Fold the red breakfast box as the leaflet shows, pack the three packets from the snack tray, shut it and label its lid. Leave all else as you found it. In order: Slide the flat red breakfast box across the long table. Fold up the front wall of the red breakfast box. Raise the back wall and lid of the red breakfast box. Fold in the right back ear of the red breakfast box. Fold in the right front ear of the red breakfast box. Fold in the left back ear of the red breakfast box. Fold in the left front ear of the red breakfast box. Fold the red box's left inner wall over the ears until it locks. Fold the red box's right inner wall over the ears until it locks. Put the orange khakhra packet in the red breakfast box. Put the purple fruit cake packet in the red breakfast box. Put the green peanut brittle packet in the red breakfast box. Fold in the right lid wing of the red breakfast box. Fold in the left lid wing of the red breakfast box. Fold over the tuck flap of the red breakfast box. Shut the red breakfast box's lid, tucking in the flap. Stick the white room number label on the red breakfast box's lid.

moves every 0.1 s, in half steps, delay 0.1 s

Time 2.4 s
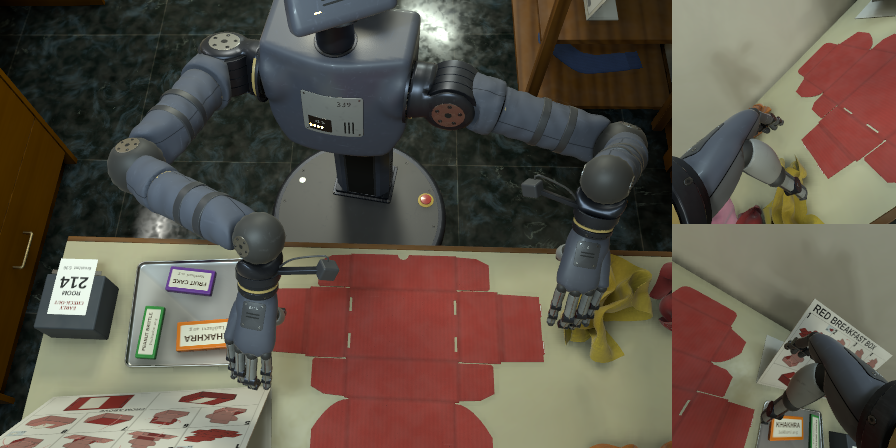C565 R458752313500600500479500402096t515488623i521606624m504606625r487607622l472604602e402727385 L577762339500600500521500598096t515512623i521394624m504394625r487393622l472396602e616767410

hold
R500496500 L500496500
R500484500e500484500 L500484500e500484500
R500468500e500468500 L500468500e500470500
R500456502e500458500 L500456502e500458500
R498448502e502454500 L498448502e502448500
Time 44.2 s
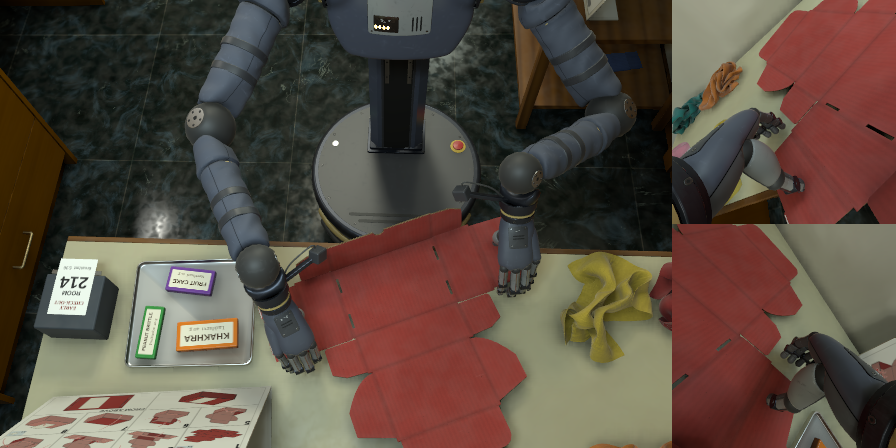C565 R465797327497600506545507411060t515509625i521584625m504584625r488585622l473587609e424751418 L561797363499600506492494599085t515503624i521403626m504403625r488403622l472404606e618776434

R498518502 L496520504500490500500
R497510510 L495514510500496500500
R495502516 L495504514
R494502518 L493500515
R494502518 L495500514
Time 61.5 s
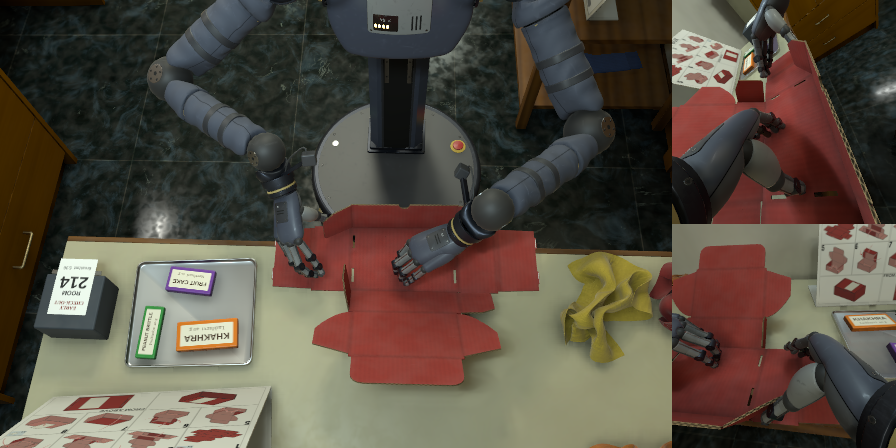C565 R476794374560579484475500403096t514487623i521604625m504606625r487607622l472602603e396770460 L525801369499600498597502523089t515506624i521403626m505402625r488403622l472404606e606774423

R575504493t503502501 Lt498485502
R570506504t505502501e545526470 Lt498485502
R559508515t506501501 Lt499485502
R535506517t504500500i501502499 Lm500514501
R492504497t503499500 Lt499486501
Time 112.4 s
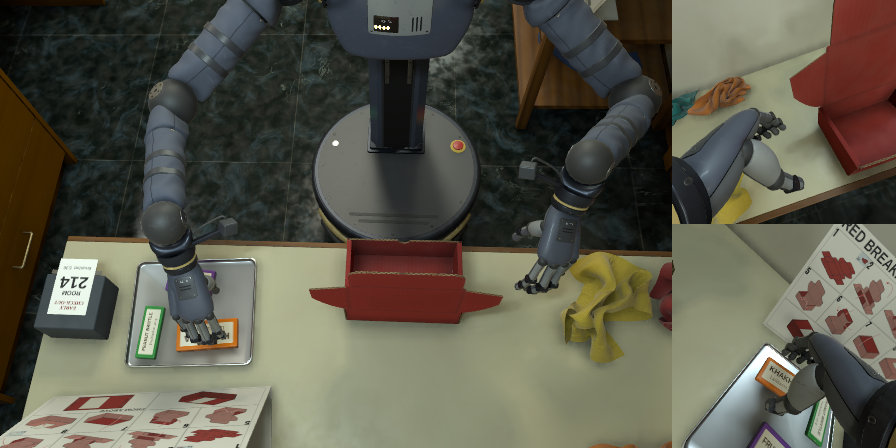C565 R424784336511599504513503401074t515502624i521592626m504591625r487592621l472593608e404754435 L566775357463593503500497600080t515501624i521406625m504406626r487406622l473408608e628767437

R485544487
R498530500
hold
hold
hold
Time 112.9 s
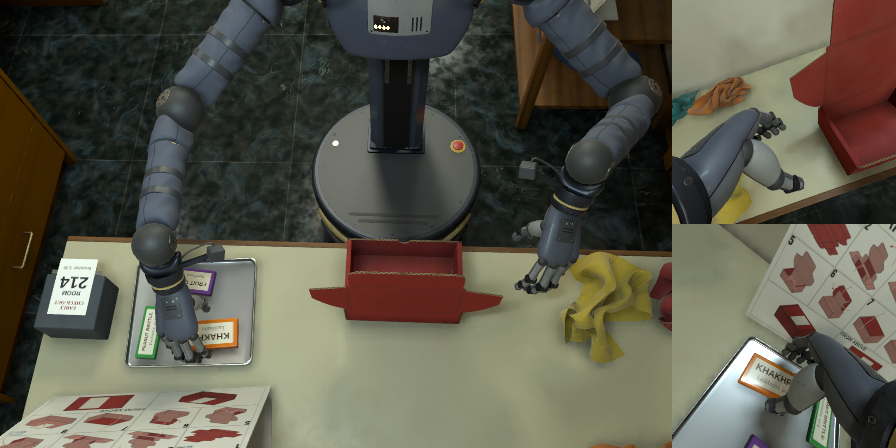C565 R419792332513599504505503400074t515502624i521592626m504591625r487592621l472593608e407756433 L566775357463593503500497600080t515501624i521406625m504406626r487406622l473408608e628767437

hold
hold
R500498502 L500498502
R502496504e494494503
hold
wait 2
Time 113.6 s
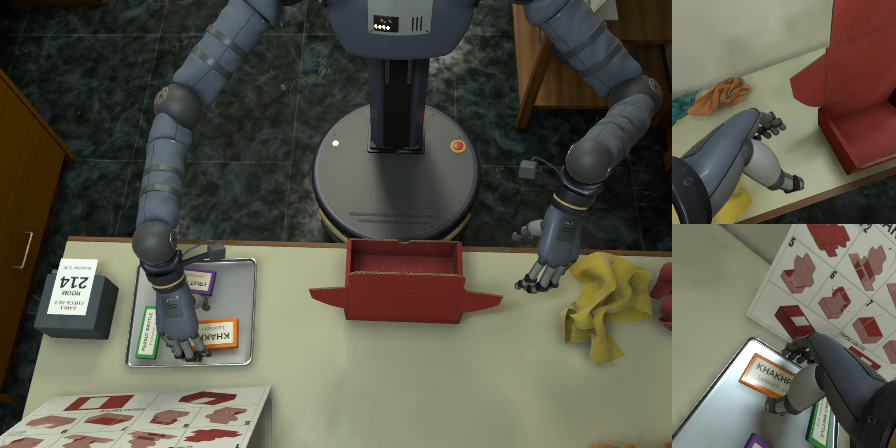C565 R419791332513599504505503400074t515502624i521592626m504591625r487592621l472593608e406755433 L566775357463593503500497600080t515501624i521406625m504406626r487406622l473408608e628767437

R500516500498500498500
R498530502496500498500
R496536504496500498500
R496532502 L500498500
R498518502498500500500
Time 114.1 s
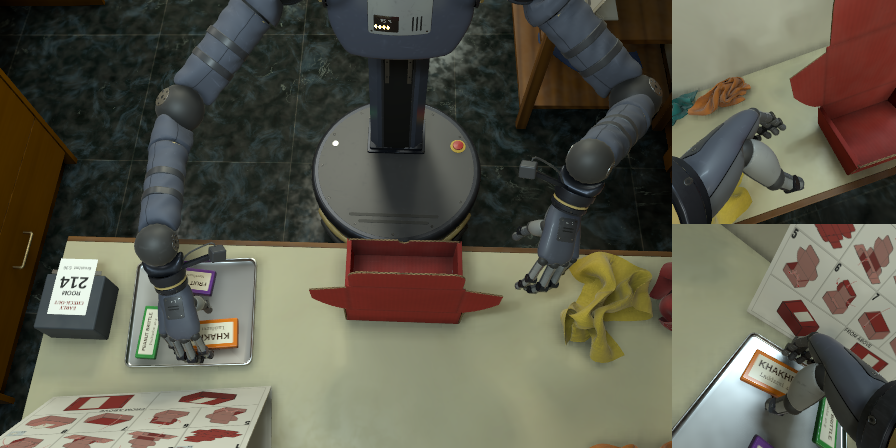C565 R419797332514599502505501400074t515502624i521592626m504591625r487592621l472593608e406758435 L566775357463593503500497600080t515501624i521406625m504406626r487406622l473408608e628767437

R502504500
hold
hold
R500500500t500504500i500498500m500496500r500495500l500496501
Rt500505500i500497500m500495500r500494500
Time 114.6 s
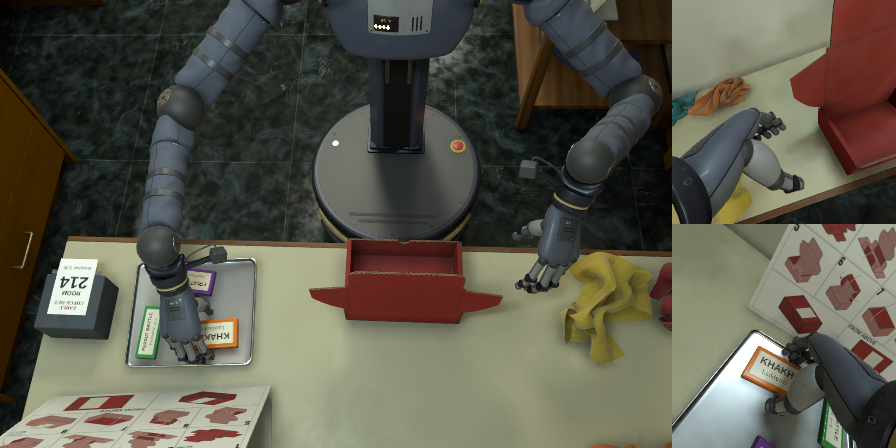C565 R418799333514599501505500400074t515502624i521592626m504591625r487592621l472593608e406759435 L566775357463593503500497600080t515501624i521406625m504406626r487406622l473408608e628767437

Rm500495500r500494500l500495501
Rt500504500i500497500m500495500r500495500l500494500
Rt500504500i500497500m500495500r500495500l500494500
Rt500504500m500495500r500495500l500495500
Rt500504500i500497500m500495500r500495500l500494500
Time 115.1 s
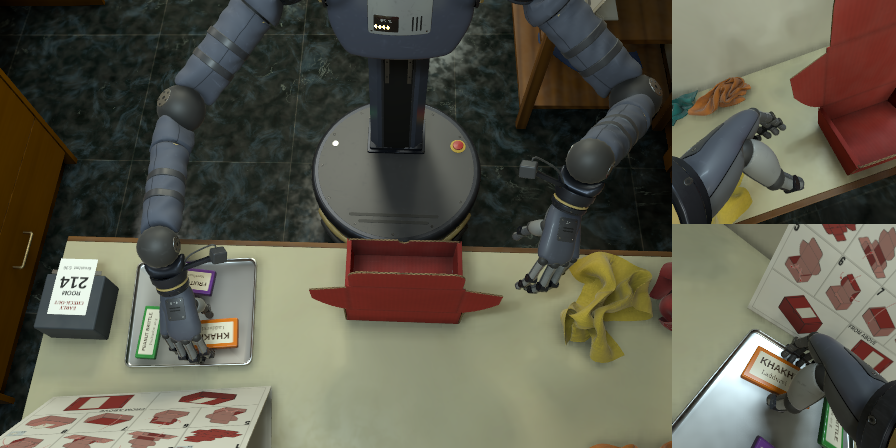C565 R418799332514599501505500400060t515509624i521587626m504583625r487582621l473583609e406759435 L566775357463593503500497600080t515501624i521406625m504406626r487406622l473408608e628767437

Rt500504500i500497500m500495500r500495500l500494500
Rt500499500i500497500m499500500r501500500l500495500
Ri500496500m500501500r500501500l500495500
Ri500496500l500495500
Ri500496500l500495500
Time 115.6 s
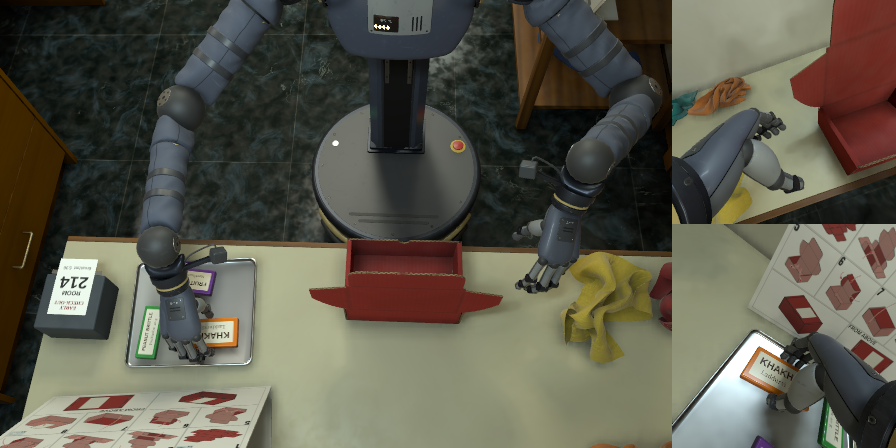C565 R418799332514599501505500400058t515509624i521582626m504581626r488580621l473575609e406759435 L566775357463593503500497600080t515501624i521406625m504406626r487406622l473408608e628767437

Ri500495500l500495500
Rl500495500
Rt500504500i500499500m500499500l500506500
Rt500510499i500498499m500498499r500499500
Rt500512499i500497499m500497499l500506500
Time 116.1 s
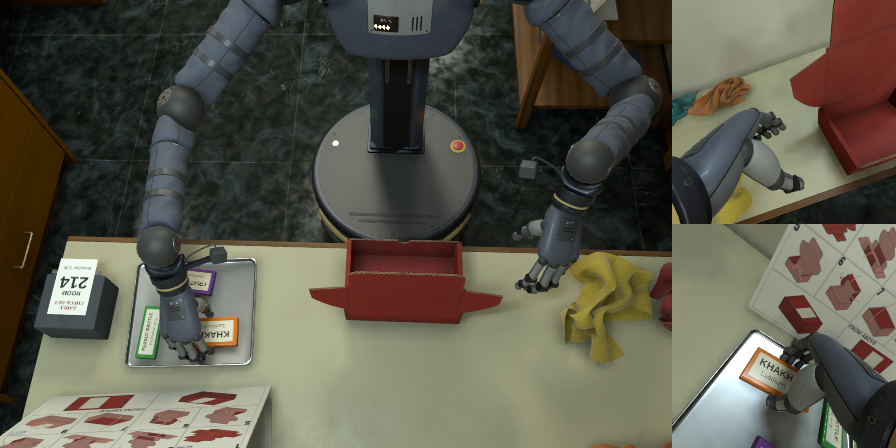C565 R418799332514599501505500400056t515508624i521579626m504581626r487581621l473573609e406759435 L566775357463593503500497600080t515501624i521406625m504406626r487406622l473408608e628767437

Rt500509499i500495499
Rt500509500i500493500m500496500
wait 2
R500476500
R504452502
R519440512
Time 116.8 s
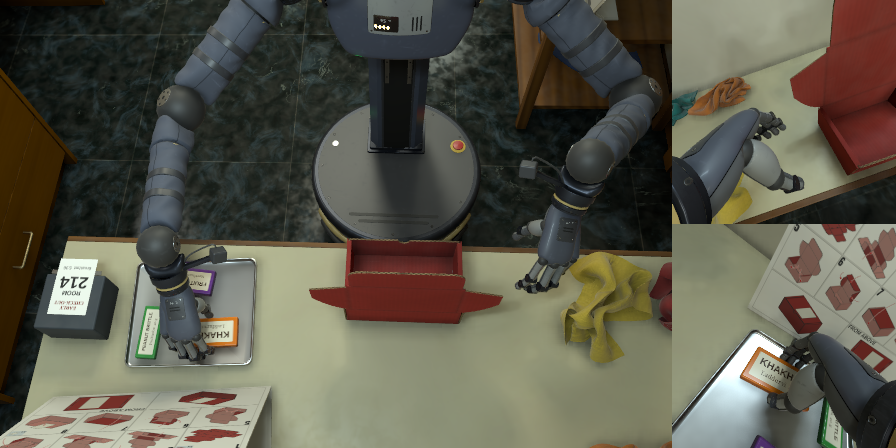C565 R418797333514599501505500400054t515510624i521579626m504580625r487580621l473577609e406758435 L566775357463593503500497600080t515501624i521406625m504406626r487406622l473408608e628767437

R540444524500502500500
R561456538
R580472548500504500500
R586480552
R588480550502504498500e493504509
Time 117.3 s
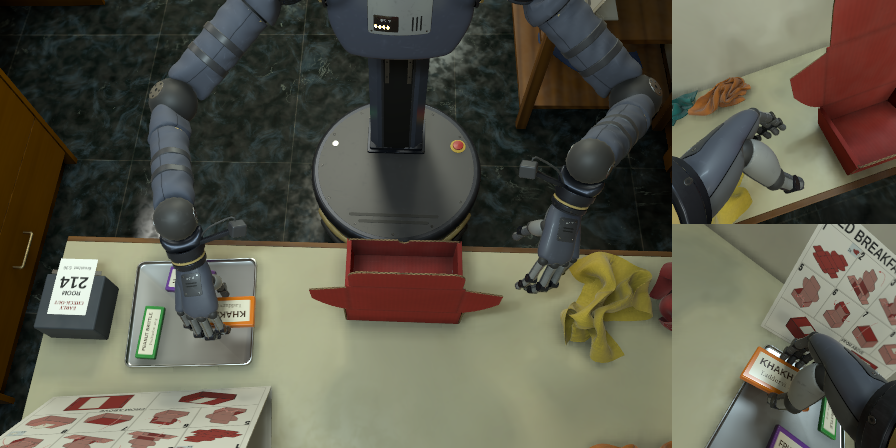C565 R431785340514599500503499400054t515510624i521579626m504580626r487580621l473577609e402758439 L566775357463593503500497600080t515501624i521406625m504406626r487406622l473408608e628767437

R588480550
R588478550500502500500
R588480550500504500500
R590480546
R595484537502502498500
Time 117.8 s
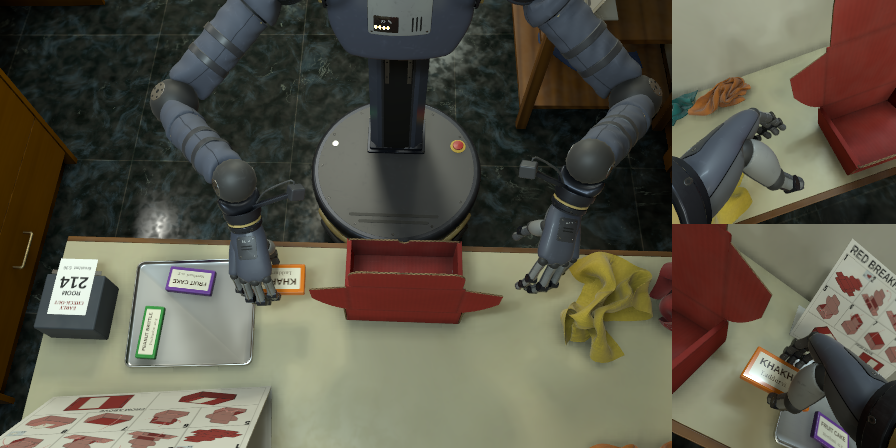C565 R455779354514599499499499400054t515510624i521579626m504579626r487580621l473577609e402759439 L566775357463593503500497600080t515501624i521406625m504406626r487406622l473408608e628767437

R598488525502502500500
R601492513500502500500
R602496503500502500500
R601498497
R603500493500502500500e575496453
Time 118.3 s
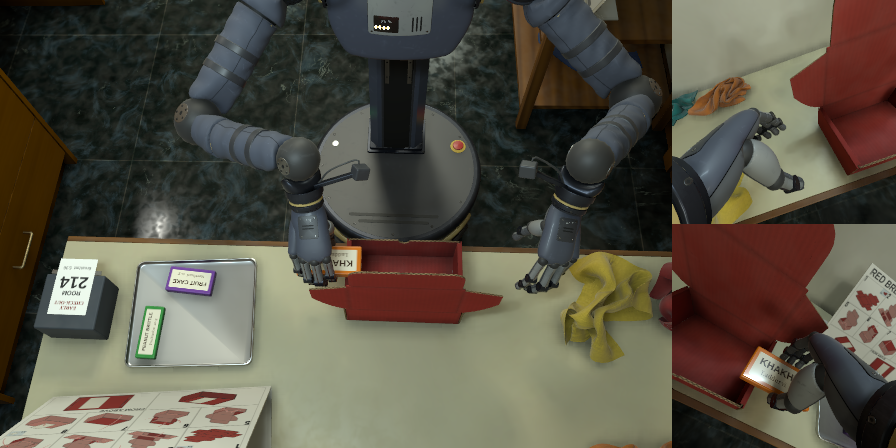C565 R482776360514599499497500400054t515510624i521579626m504579626r487580621l473577609e416762428 L566775357463593503500497600080t515501624i521406625m504406626r487406622l473408608e628767437

R603500491t501510499i500494499r500499500
R601502491500502500500
R593514491
R579530491500502500500
R547552494
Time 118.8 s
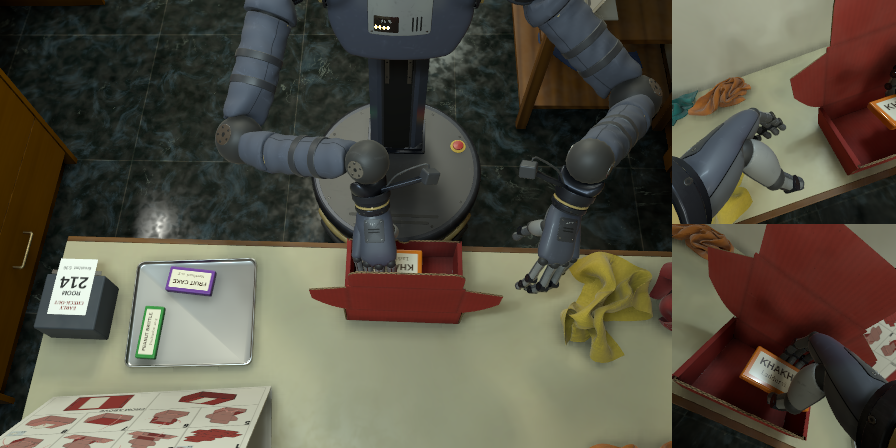C565 R510778357514599500495500400054t515510624i521579626m504579625r487580621l473577609e438762418 L566775357463593503500497600080t515501624i521406625m504406626r487406622l473408608e628767437

R516568495
R500570496
R498562498e493522515
R498548500
R500532500
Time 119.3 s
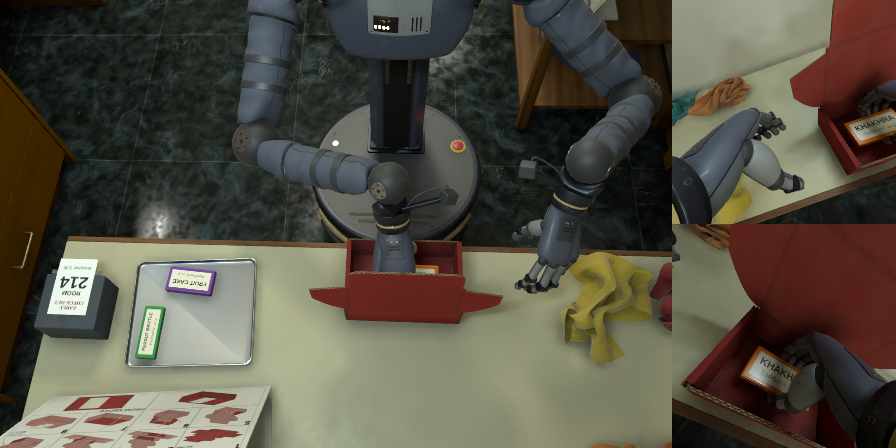C565 R516794356514599500495500400054t515510624i521579625m504579625r487580621l473577609e443768420 L566775357463593503500497600080t515501624i521406625m504406626r487406622l473408608e628767437

R500516500
hold
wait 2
Rt500505500i500497500m500499500
Rt499500500i500499500m500499500
Rt500498500i500502500m500502500r500502500l500502500
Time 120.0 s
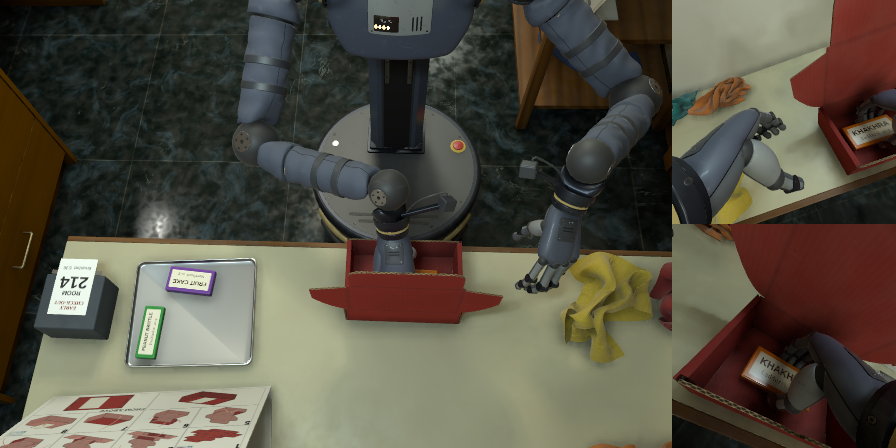C565 R516799356514599499495500400054t515510624i521580626m504580626r487580621l473577609e442770421 L566775357463593503500497600080t515501624i521406625m504406626r487406622l473408608e628767437

Rt500497500i500503500m500503500r500503500l500503500
Rt500497500i500504500m500505500r500505500l500505500
Rt500496500i500505500m500506500r500506500l500509500
Rt500499500i500504500m500504500l500509500
hold
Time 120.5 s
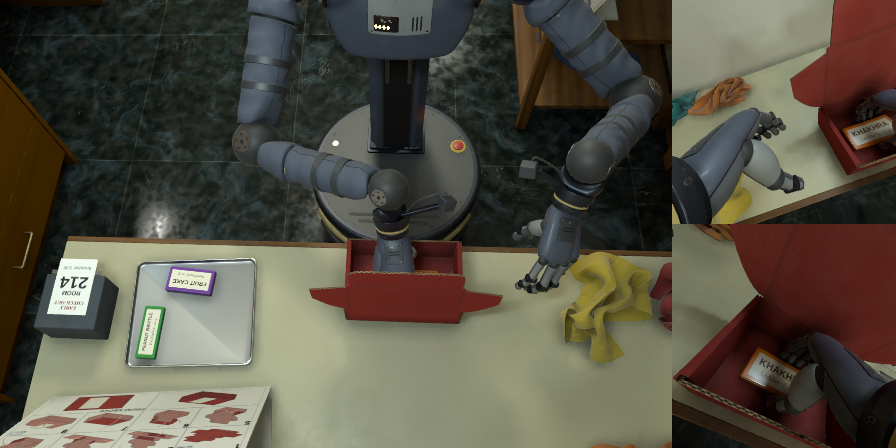C565 R516799356514599499495500400064t515506624i521585626m504586626r487586621l472585609e442770421 L566775357463593503500497600080t515501624i521406625m504406626r487406622l473408608e628767437

R500486500
R500460502t500501500
R500432504t500501500
R497410506
R477414506
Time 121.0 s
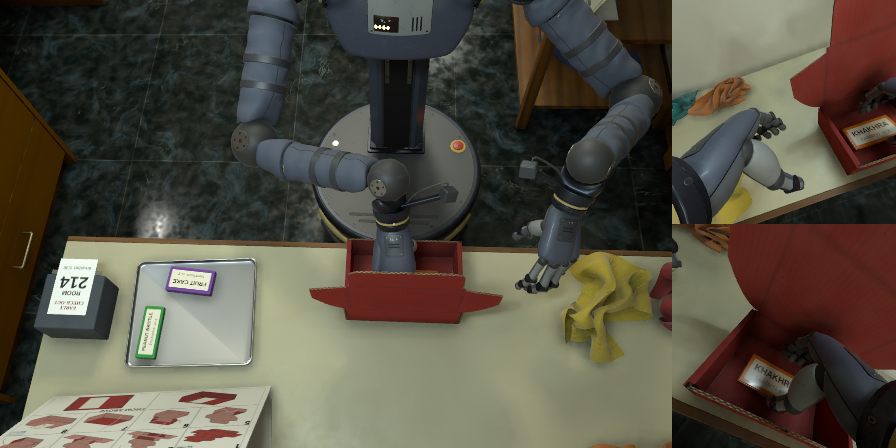C565 R516788356514599499495500400065t515507624i521586626m504586626r487587621l473589609e442767419 L566775357463593503500497600080t515501624i521406625m504406626r487406622l473408608e628767437

R441438509e452472498
R411468510500502500500
R397488509
R393496508
R393500510502502500500
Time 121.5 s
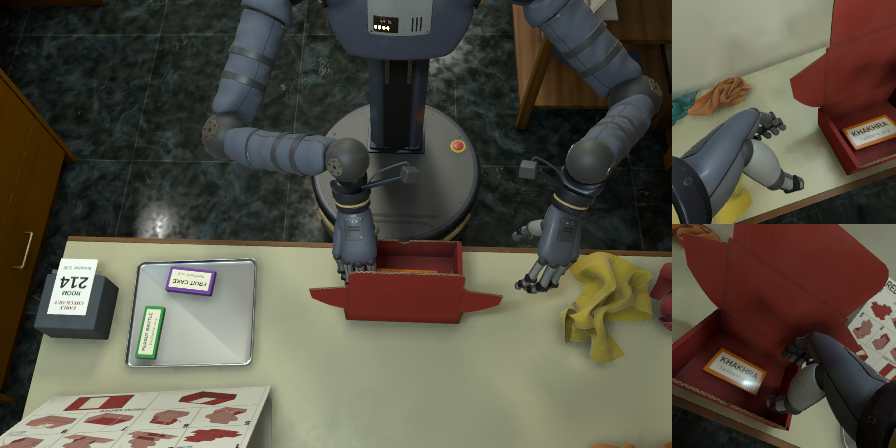C565 R496776359514599499494500400064t515507624i521586626m504586626r487587621l473589609e429762421 L566775357463593503500497600080t515501624i521406625m504406626r487406622l473408608e628767437

R395500510
R395502506500502500500e423490551
R393504504500502500500
R393506502500502500500
R394508500500502500500
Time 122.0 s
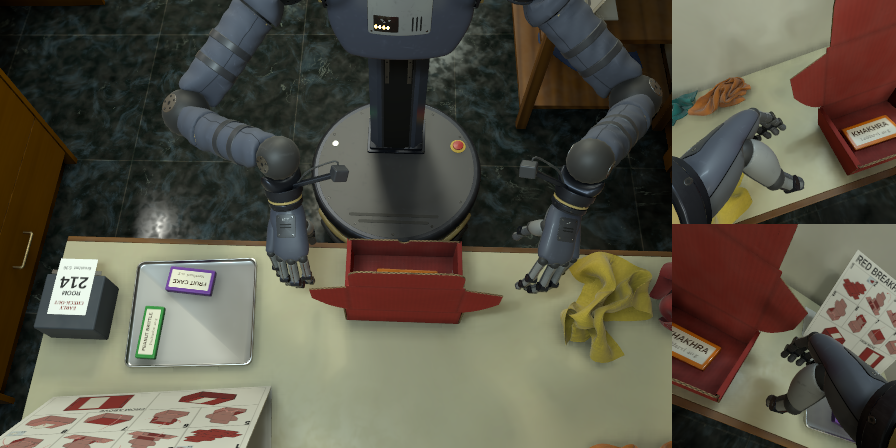C565 R467777361514599499492500400064t515507624i521586626m504586626r487587621l473589609e408761435 L566775357462593503500497600080t515501624i521406625m504406626r487406622l473408608e628767437

R394510498500504500500
R394512496
R394514494500504500500
R394514494500504500500
R394514496500504500500
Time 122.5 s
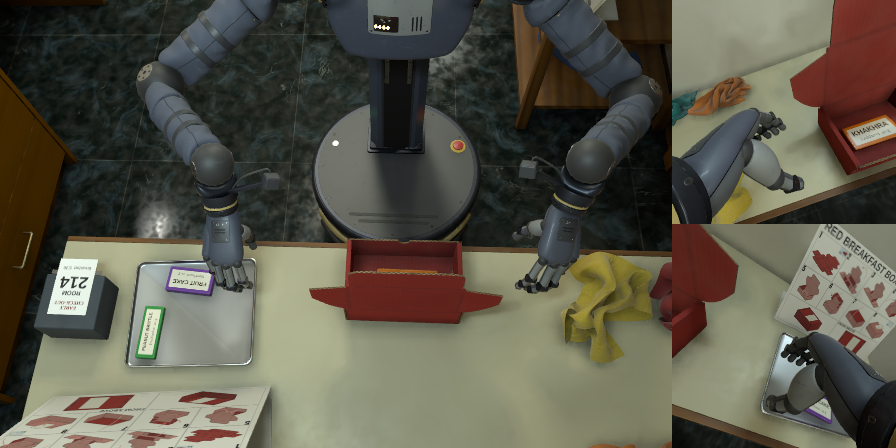C565 R438780360515599498489500401064t515507624i521586626m504586626r487587621l473589609e394758450 L566775357463593503500497600080t515501624i521406625m504406626r487406622l473408608e628767437

R396516496
R400518495500504502500
R422526497
R460538498e492498517
R488536499
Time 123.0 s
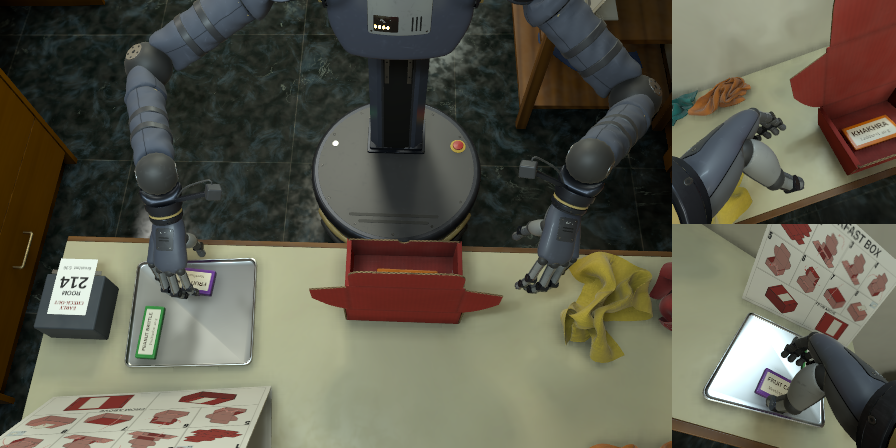C565 R413786359514599498486500401064t515507624i521586626m504586626r487587621l473589609e388755459 L566775357463593503500497600080t515501624i521406625m504406626r487406622l473408608e628767437

R500518500
hold
hold
R500500500
R500508500
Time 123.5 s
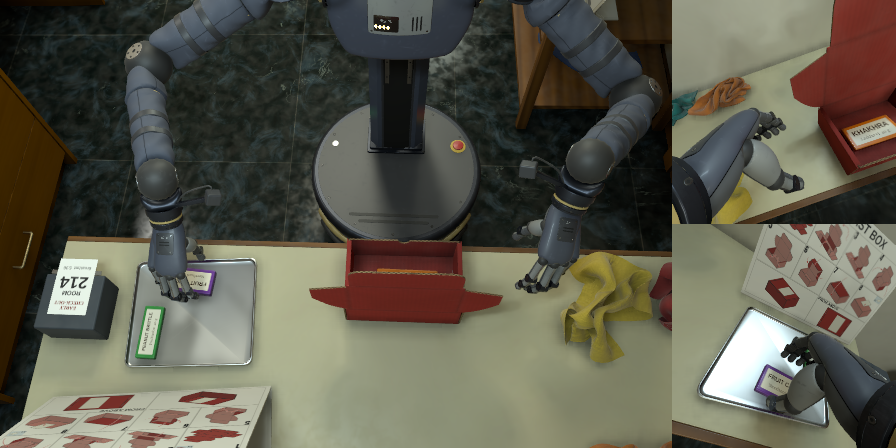C565 R412790359514599498486500401064t515507624i521586626m504586626r487587621l473589609e388755461 L566775357463593503500497600080t515501624i521406625m504406626r487406622l473408608e628767437

R498518500
R498526502
R498530500
R498530500
R498528502
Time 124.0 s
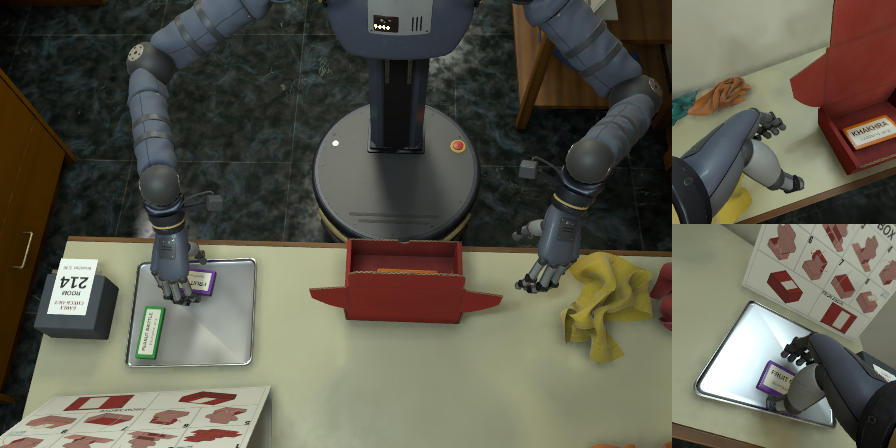C565 R412796359514599498486500401064t515507624i521586626m504586626r487587621l473589609e388757461 L566775357463593503500497600080t515501624i521406625m504406626r487406622l473408608e628767437

R498520502
hold
R500502500
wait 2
Rt500506500i500496500m500495500r500495500l500495500
hold
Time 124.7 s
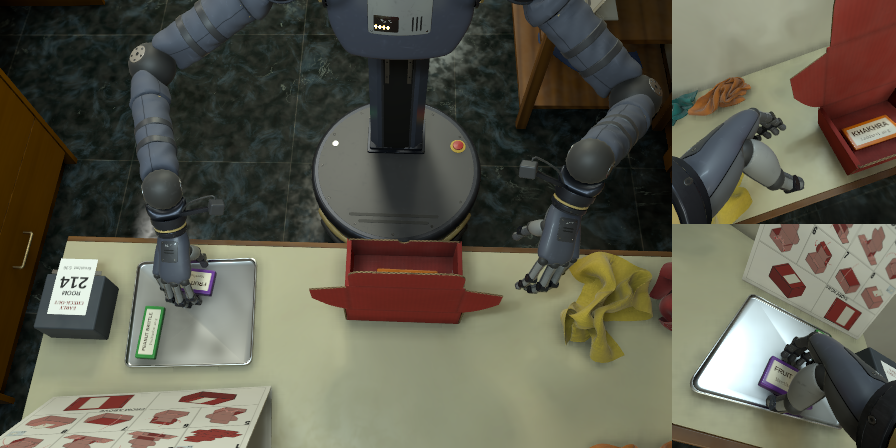C565 R411799359514599498486500401064t515507624i521586626m504586626r487587621l473589609e388758462 L566775357463593503500497600080t515501624i521406625m504406626r487406622l473408608e628767437

Ri500496500m500495500r500495500l500496500
Rt500504500i500495500m500495500r500495500l500496500
Rt500504500m500495500r500495500l500496500
Rt500504500i500495500m500494500r500495500l500496500
Rt500499500i500495500m500499500r500495500l500496500
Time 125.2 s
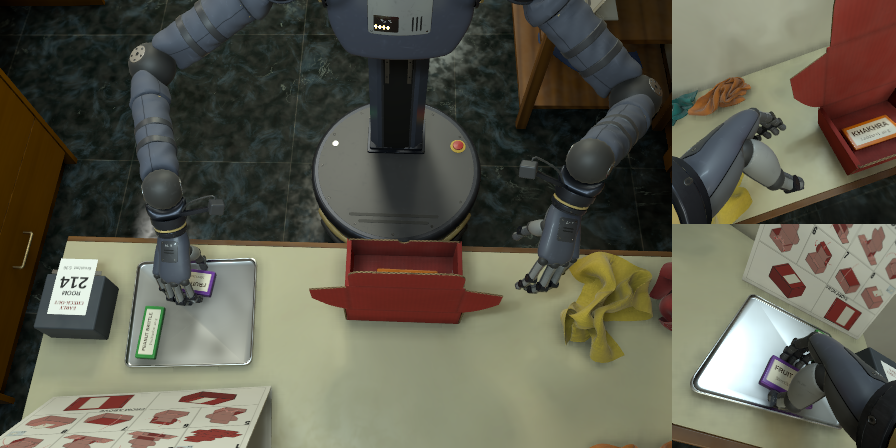C565 R412799359514599498486500401051t515514624i521579626m504579626r487579621l473581609e388758462 L566775357463593503500497600080t515501624i521406625m504406626r487406622l473408608e628767437

Ri500494500r500495500l500496500
Rt500505499i500499499m500499499l500495500
Rt500511499i500499499m500497499r501500500
Rt500512499i500499499r501500500
Ri500496500m500497500r500499500l500499500
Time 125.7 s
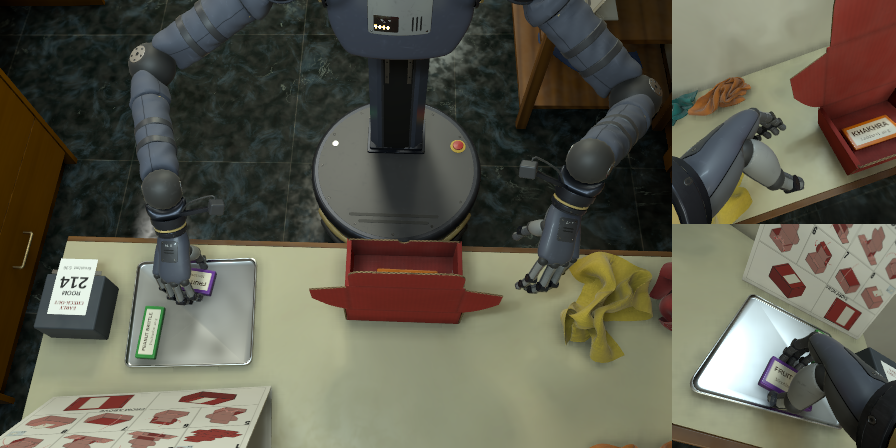C565 R411799359514599498486500401048t515513624i521577625m504577625r487575622l473575609e388758462 L566775357463593503500497600080t515501624i521406625m504406626r487406622l473408608e628767437

Ri500495500r500499500l500499500
hold
hold
R500474500m500497499
R504450500
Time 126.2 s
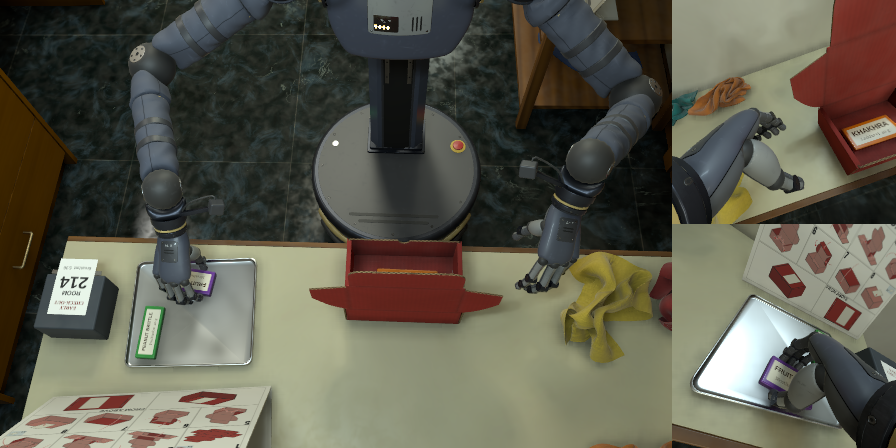C565 R411799359514599498486500401046t515515624i521577625m504576626r488576622l473573609e388758462 L566775357463593503500497600080t515501624i521406625m504406626r487406622l473408608e628767437

R526438500
R554442503500498500500
R582456504
R600472503500496500500
R606478504500496500500
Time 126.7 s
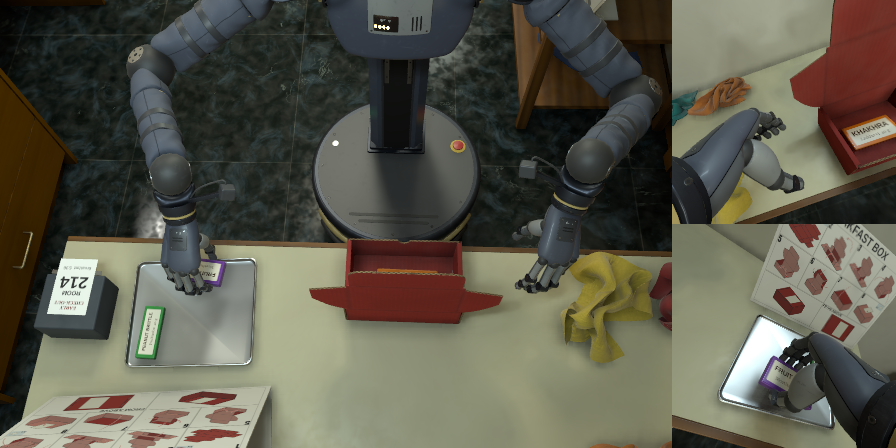C565 R422786360514599498487500401046t515515624i521577625m504576625r488576622l473573609e389756458 L566775357463593503500497600080t515501624i521406625m504406626r487406622l473408608e628767437

R606478506
R606476506500496500500e535508449
R606476504
R606480502500496498500
R606484502
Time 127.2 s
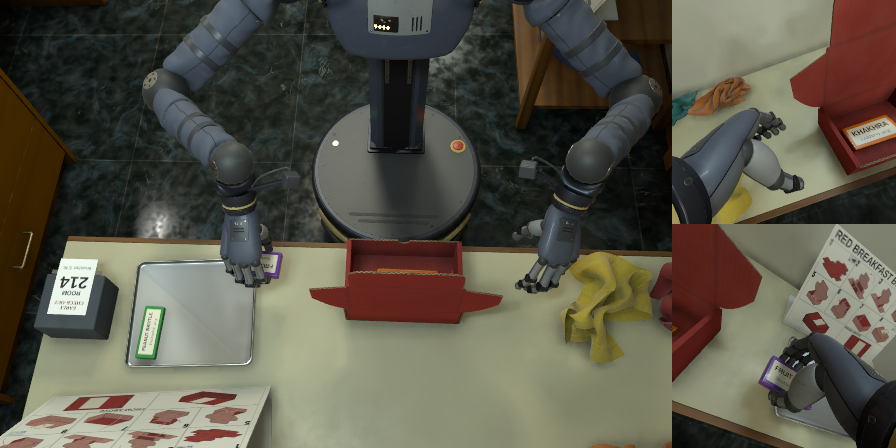C565 R451779361514599498490500400046t515515624i521577625m504576625r488576622l473573609e398760445 L566775357463593503500497600080t515501624i521406625m504406626r487406622l473408608e628767437

R606486500502496500500
R609488498
R609494494500498500500
R607500492e573500448
R607500492500498500500
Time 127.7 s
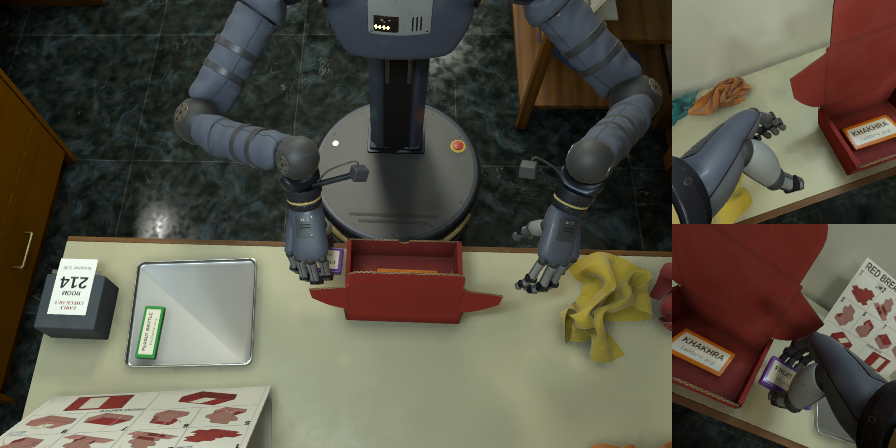C565 R481776360514599499493500400046t515515624i521577625m504576625r488576622l473573609e416762429 L566775357463593503500497600080t515501624i521406625m504406626r487406622l473408608e628767437

R607500492
R607502492498498500500
R603508491
R583530492
R557554493
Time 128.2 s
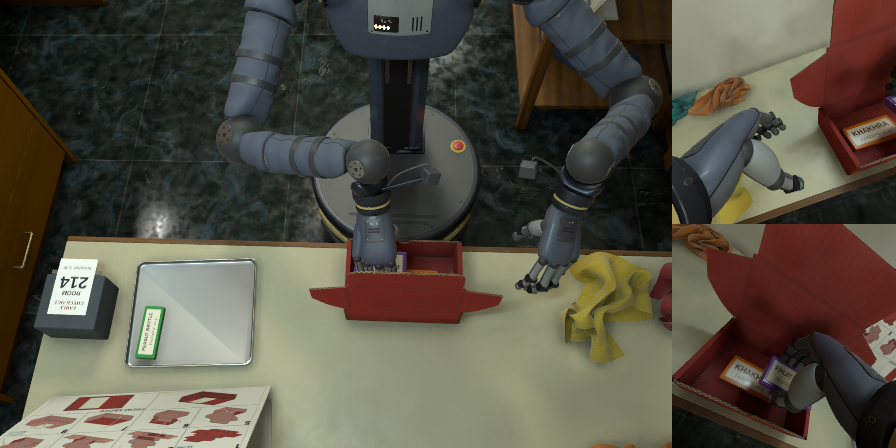C565 R510777357514599499494500400046t515515624i521577625m504576625r488576622l473573609e439762417 L566775357463593503500497600080t515501624i521406625m504406626r487406622l473408608e628767437

R535566493e522522506
R520564496500498498500
R508550497
R502534500500500500500
R498516500
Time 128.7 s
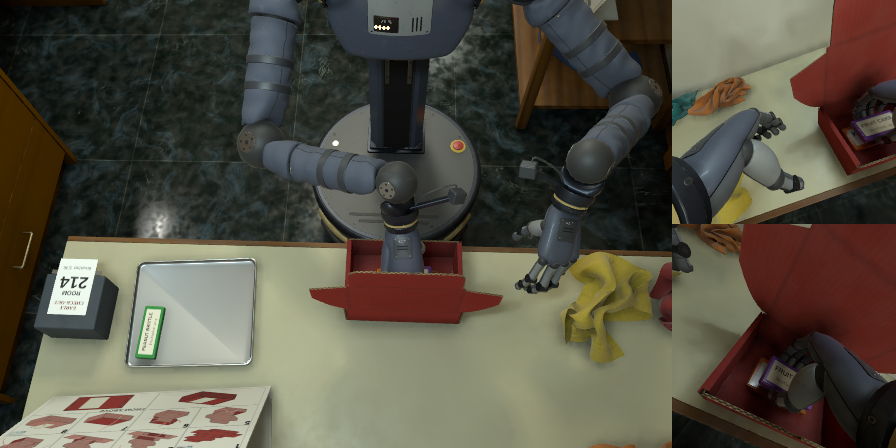C565 R520793356515599500495500400046t515515624i521577625m504576625r488576622l473573609e446767419 L566775357463593503500497600080t515501624i521406625m504406626r487406622l473408608e628767437

hold
hold
hold
R500500502t500504500i500498500m500498500
Rt499500500i500499500m500499500r500499500
Rt500498500i500502500m500502500r500502500l500502500
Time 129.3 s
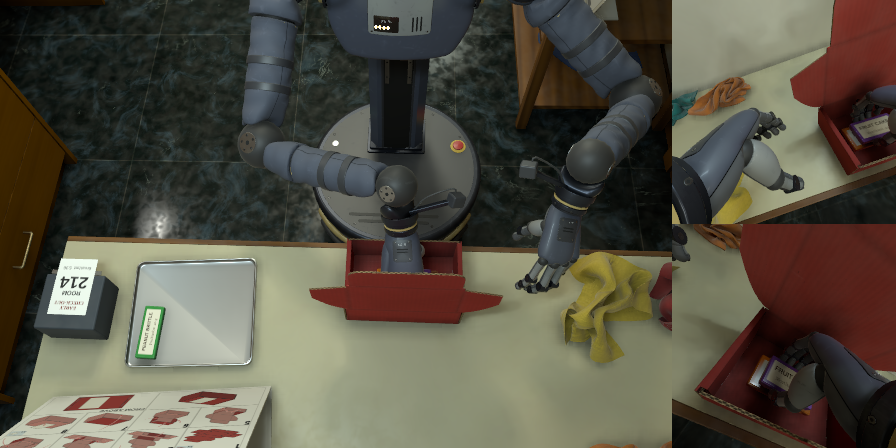C565 R520795356514599499495500400047t515515624i521577625m504576625r488576622l473573609e445768419 L566775357463593503500497600080t515501624i521406625m504406626r487406622l473408608e628767437

Rt500498500i500503500m500503500r500503500l500503500
Rt500497500i500504500m500505500r500505500l500505500
Rt500496500i500505500m500506500r500507500l500507500
Rt500498500m500504500l500509500
Rl500507500
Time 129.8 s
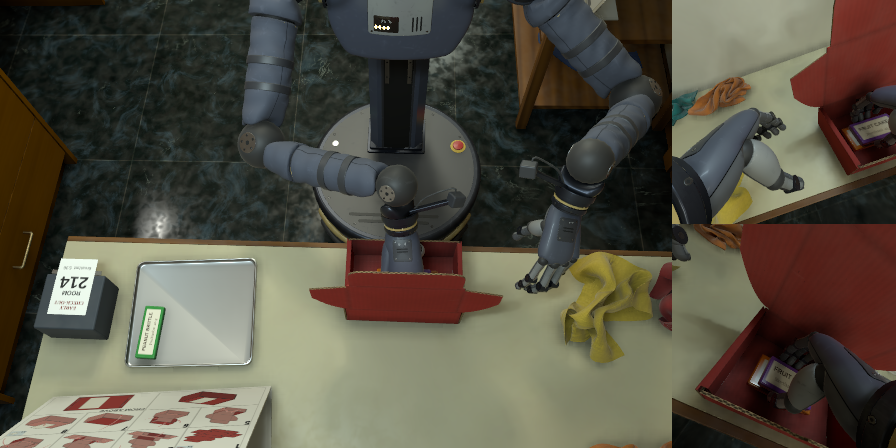C565 R520795356514599499495500400055t515511624i521581626m504581626r488581622l473579609e445769419 L566775357463593503500497600080t515501624i521406625m504406626r487406622l473408608e628767437

hold
hold
R498486500
R492460501
R482436504500502500500
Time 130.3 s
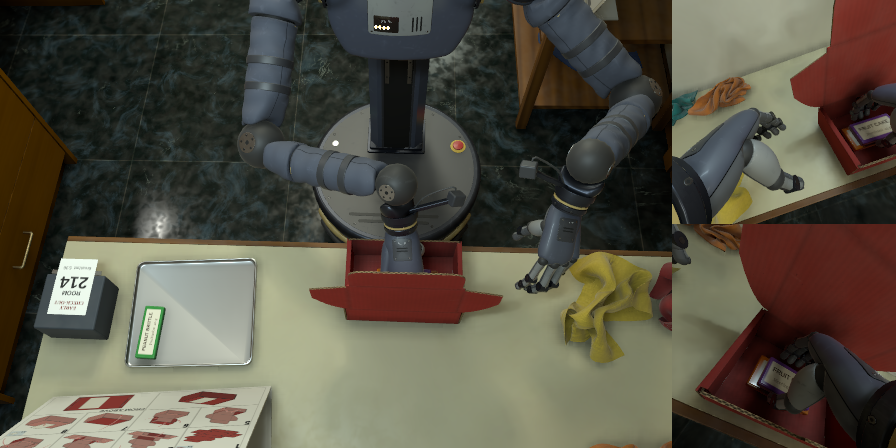C565 R519793356515599499495500400058t515510624i521583626m504583626r488584622l473586609e445768419 L566775357463593503500497600080t515501624i521406625m504406626r487406622l473408608e628767437

R471418507500504500500
R449426509500510500500e469468491
R419458511500520500500
R399484509502528500500
R393496508502530500500
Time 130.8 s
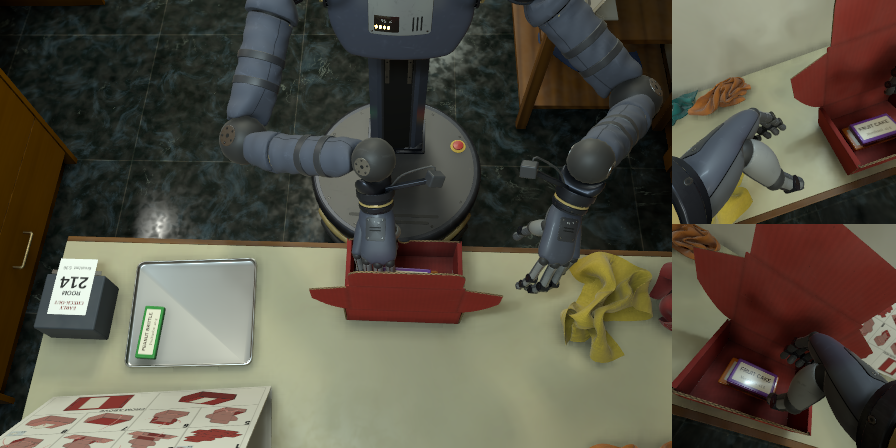C565 R505777358514599497483500401058t515510624i521583626m504583625r488584622l473586609e438762418 L566775357462593503500497600080t515501624i521406625m504406626r487406622l473408608e628767437

R395500508500530500500
R395500508500530500500e437500530
R393500506502530502500
R394500500502532502500
R394502492500536500500
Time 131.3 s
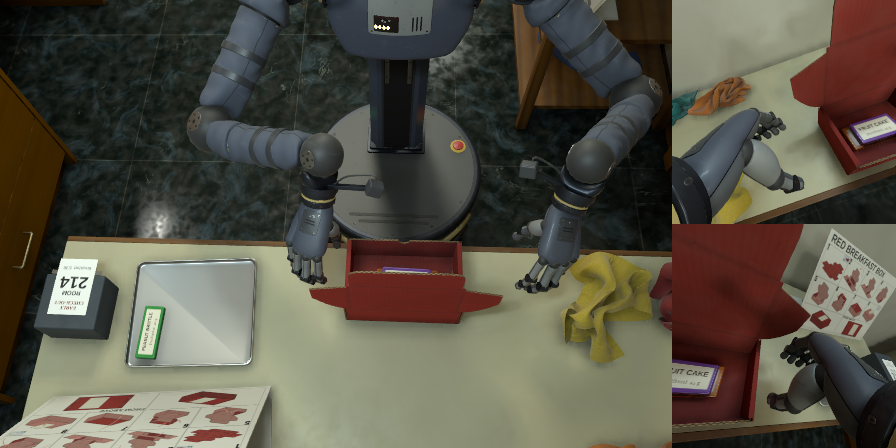C565 R475776360513599494456500410058t515510624i521583626m504583626r488584622l473586609e421763426 L566775357462593503500497600080t515501624i521406625m504406626r487406622l473408608e628767437

R397506484500538500500
R398508475500538500500
R400508469500540500500e477486510
R401510465500542502500
R401508465500542502500
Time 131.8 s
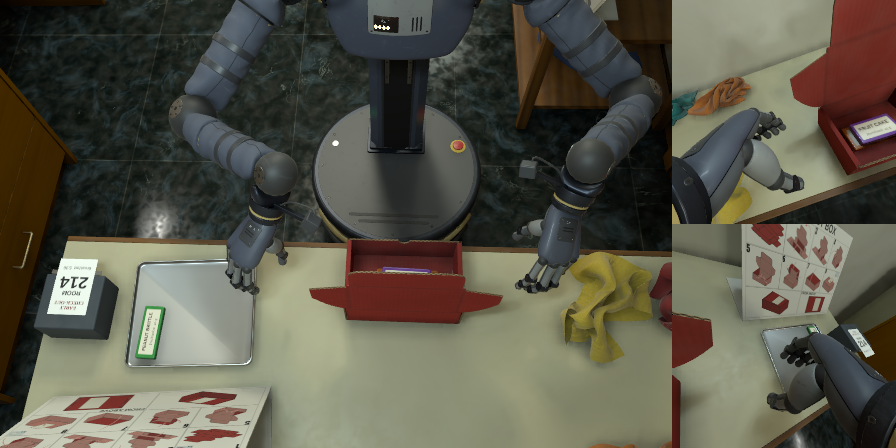C565 R447778354511599490426501432058t515510624i521583626m504583626r488584622l473586609e412762432 L566775357463593503500497600080t515501624i521406625m504406626r487406622l473408608e628767437

R401508465500542500500
R401508465500540500500
R401510465500540502500
R403510463500542502500
R403508463500542502500e512472475
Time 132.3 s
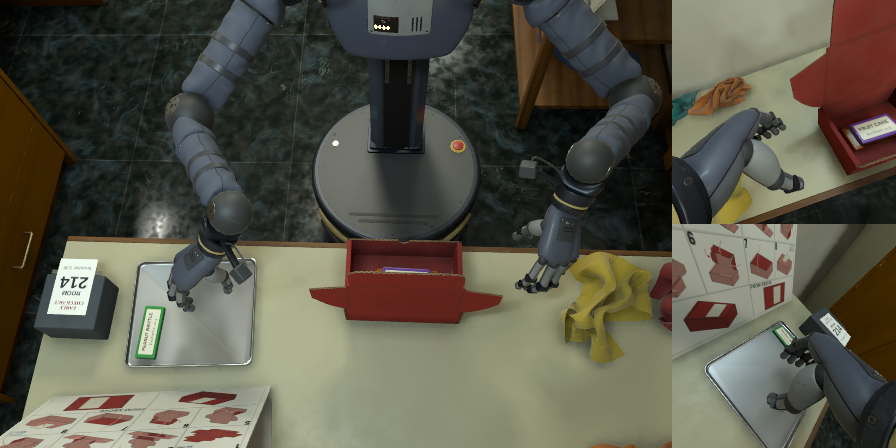C565 R419781344506599487406501466058t515510624i521583626m504583626r488584622l473586609e411759431 L566775357463593503500497600080t515501624i521406625m504406626r487406622l473408608e628767437

R403508465500540502500e517466471
R405510465500540500500e527464466
R411512466498538500500
R428520471498530502500
R461532484500518502500
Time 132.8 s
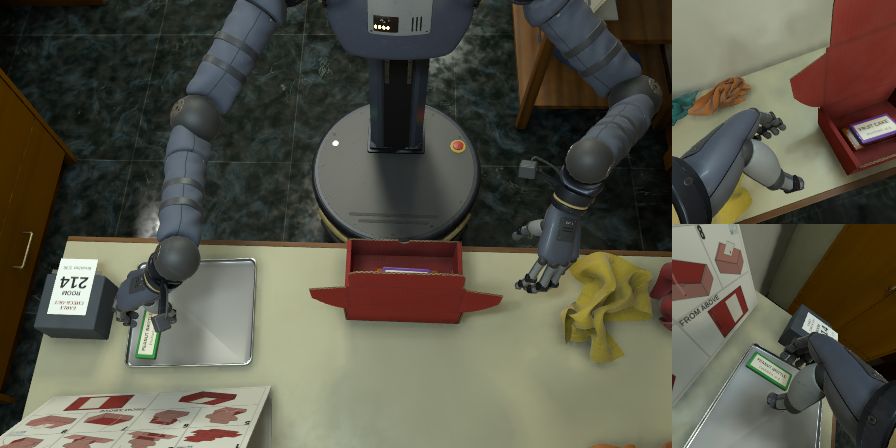C565 R393784334501599486400502502058t515510624i521583626m504583626r488584622l473586609e417750422 L566775357463593503500497600080t515501624i521406625m504406626r487406622l473408608e628767437

R486536495
R498522498
hold
hold
R500512500t500503500i500498500m500498500r500498500l500499500
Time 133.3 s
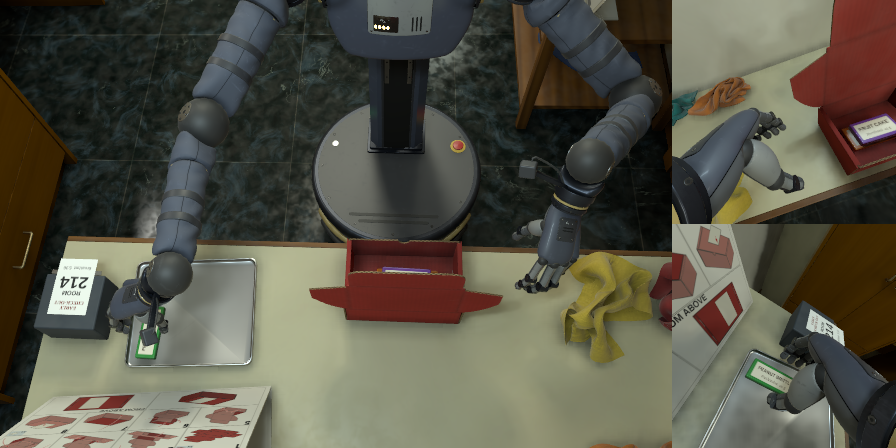C565 R390790333500599486400501507058t515510624i521583626m504583626r488584622l473586609e422748419 L566775357463593503500497600080t515501624i521406625m504406626r487406622l473408608e628767437

R498526500t500505500m500499500r500497500l500498500
R498532498500498500500t500509500i500496500m500498500
R498530498t500502500i500499500
R498528500t500498500
R498524500500498500500
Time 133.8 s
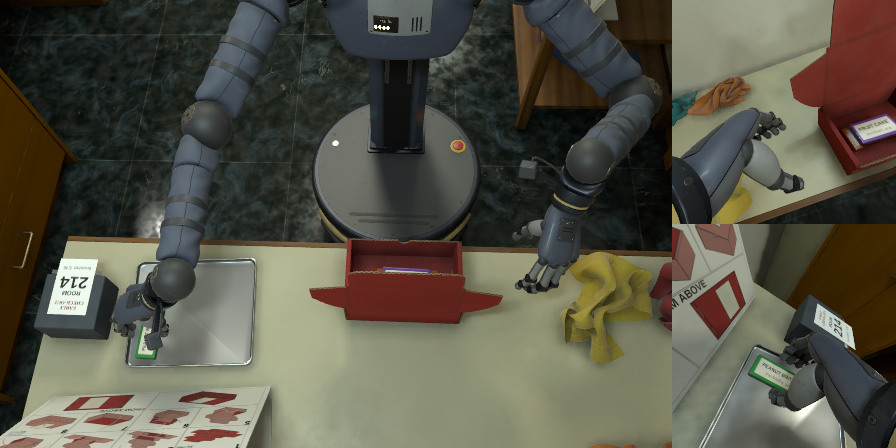C565 R389797333500599487400501506050t515516624i521580626m504581626r488582622l473584609e423750419 L566775357463593503500497600080t515501624i521406625m504406626r487406622l473408608e628767437

R498514500
R500504500
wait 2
Rt500504500i500496500m500496500r500496500l500497500
Rt500505500i500495500m500495500r500495500l500496500
Ri500495500m500495500r500495500
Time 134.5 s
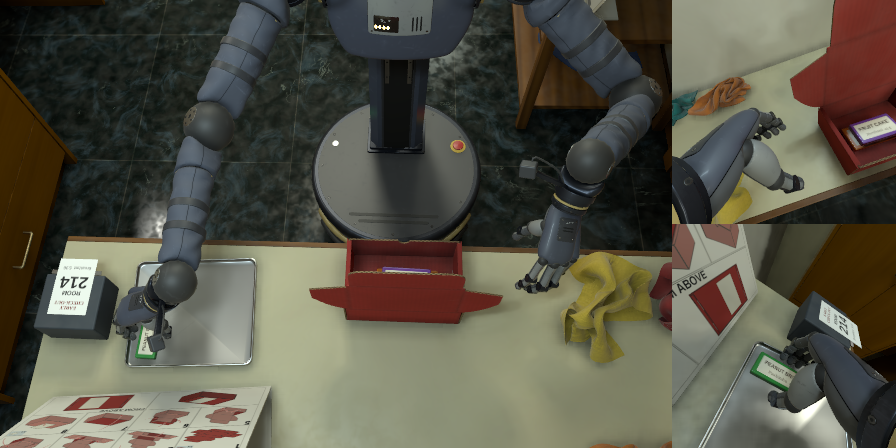C565 R389799333500599487400501506052t515513624i521580626m504580625r488581622l473583610e423751419 L566775357463593503500497600080t515501624i521406625m504406626r487406622l473408608e628767437

Rt500504500i500495500m500495500r500495500l500497500
Rt500504500i500494500m500495500r500494500l500496500
Rt500504500i500494500m500495500r500494500
Rt500504500i500494500m500495500r500494500l499497500
Rt500499500i500499500m500494500r500494500l499496500
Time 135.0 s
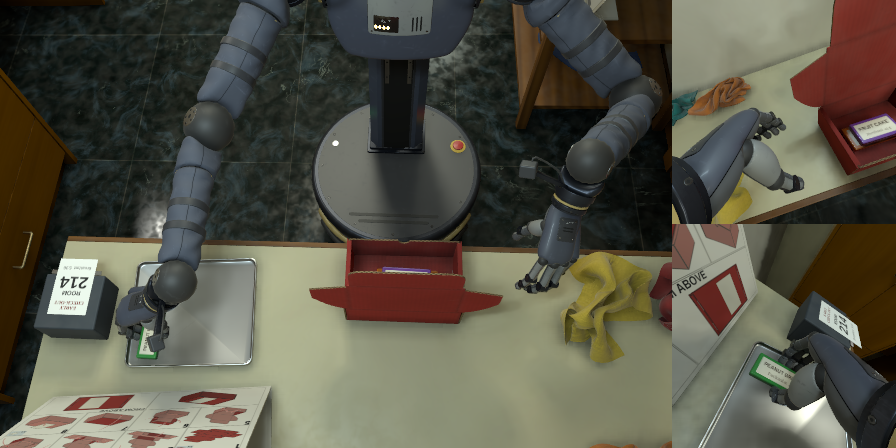C565 R389799333500599487400501506038t515519625i521572626m504572626r488572622l473577609e423751419 L566775357463593503500497600080t515501624i521406625m504406626r487406622l473408608e628767437

Rt500505499i500498499m500499499r500499499l500491500
Rt500510498i500496499r500498499
Rt500512498i500495499
Rm500498499r500499500
hold
